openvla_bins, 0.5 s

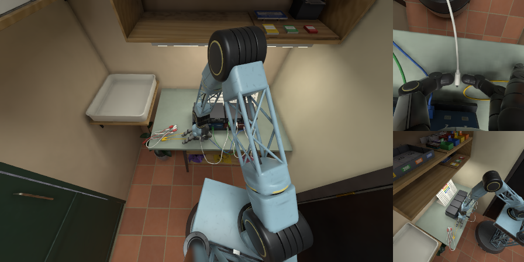R 27 60 1032, 0 56 83, -100 4 -2, 14, tips 0 -21 158, 30 121 161, 0 16 160, -30 126 155. Base. Camera 898, 0 -55 -83

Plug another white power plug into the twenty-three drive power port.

128 128 128 128 128 128 8 128 133 128 128 131 124 128 124 128 128 127 130 128 128 128
